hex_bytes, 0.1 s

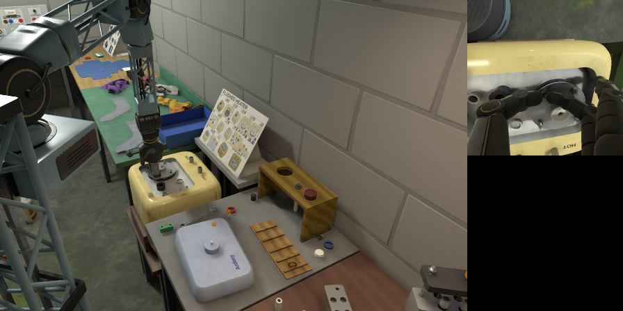R -345 850 1243, -5 99 13, -40 -14 91, 6, tips 0 -17 158, 30 98 175, 0 12 161, -30 95 176. Camera 878, 0 52 85, 100 0 0

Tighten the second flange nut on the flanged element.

800801807804849612F128007E87FD800800800800815804800800800
